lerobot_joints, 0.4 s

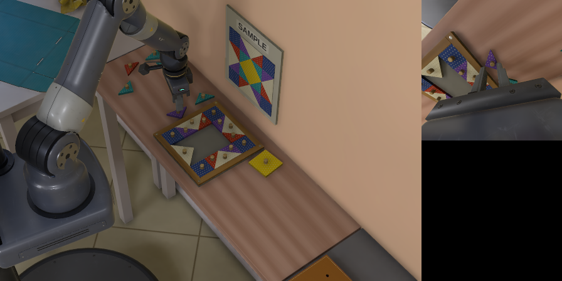R joints -29 52 89 -1 38 37, 463 225 50, 1 0 -100, 12 99 0, 24. Torso joints 532. Base. Camera -40 -1082 1496, 28 59 -76, 90 -43 -1
{"j1.pos": -29.3, "j2.pos": 52.3, "j3.pos": 88.6, "j4.pos": -0.6, "j5.pos": 38.4, "j6.pos": 36.6, "grip.pos": 22, "t1.pos": 531.9, "forward.pos": 0.0, "left.pos": 0.0, "turn_left.pos": 0.0}

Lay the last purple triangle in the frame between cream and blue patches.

{"j1.pos": -29.5, "j2.pos": 52.4, "j3.pos": 88.6, "j4.pos": -0.2, "j5.pos": 38.3, "j6.pos": 36.5, "grip.pos": 22, "t1.pos": 532.0, "forward.pos": 0.0, "left.pos": 0.0, "turn_left.pos": 0.0}
